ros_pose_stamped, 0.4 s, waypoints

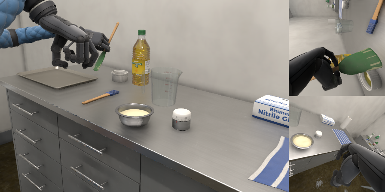R 531 -149 238, 0 0 -100, 99 -14 0, 19, tips 17 22 108, 26 71 109, 6 44 75, -13 40 66. L 568 520 176, 59 56 -58, -76 62 -18, 3, tips 18 -32 107, 25 -57 108, 6 -45 63, -14 -43 56. Camera 656 -827 400, 7 94 -32, 100 -7 3
right_pose: {position: {x: 0.5309, y: -0.1489, z: 0.2378}, orientation: {x: 0.754, y: 0.657, z: 0.000, w: 0.002}}
right_gripper: {position: 0.0188}
right_thumb: {thumb_x: 0.0168, thumb_y: 0.0220, thumb_z: 0.1076}
right_index: {index_x: 0.0261, index_y: 0.0708, index_z: 0.1091}
right_middle: {middle_x: 0.0056, middle_y: 0.0439, middle_z: 0.0745}
right_ring: {ring_x: -0.0131, ring_y: 0.0402, ring_z: 0.0663}
left_pose: {position: {x: 0.5676, y: 0.5202, z: 0.1760}, orientation: {x: -0.419, y: 0.783, z: 0.122, w: 0.443}}
left_gripper: {position: 0.0031}
left_thumb: {thumb_x: 0.0178, thumb_y: -0.0315, thumb_z: 0.1073}
left_index: {index_x: 0.0249, index_y: -0.0569, index_z: 0.1076}
left_middle: {middle_x: 0.0056, middle_y: -0.0452, middle_z: 0.0632}
left_ring: {ring_x: -0.0136, ring_y: -0.0430, ring_z: 0.0561}

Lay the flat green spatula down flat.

right_pose: {position: {x: 0.5309, y: -0.1488, z: 0.2379}, orientation: {x: 0.754, y: 0.657, z: 0.000, w: 0.001}}
right_gripper: {position: 0.0189}
right_thumb: {thumb_x: 0.0168, thumb_y: 0.0219, thumb_z: 0.1076}
right_index: {index_x: 0.0258, index_y: 0.0712, index_z: 0.1088}
right_middle: {middle_x: 0.0056, middle_y: 0.0439, middle_z: 0.0746}
right_ring: {ring_x: -0.0133, ring_y: 0.0402, ring_z: 0.0660}
left_pose: {position: {x: 0.5209, y: 0.4486, z: 0.1334}, orientation: {x: -0.461, y: 0.848, z: 0.092, w: 0.243}}
left_gripper: {position: 0.0000}
left_thumb: {thumb_x: 0.0202, thumb_y: -0.0402, thumb_z: 0.1036}
left_index: {index_x: 0.0240, index_y: -0.0499, index_z: 0.1042}
left_middle: {middle_x: 0.0056, middle_y: -0.0453, middle_z: 0.0632}
left_ring: {ring_x: -0.0133, ring_y: -0.0422, ring_z: 0.0564}
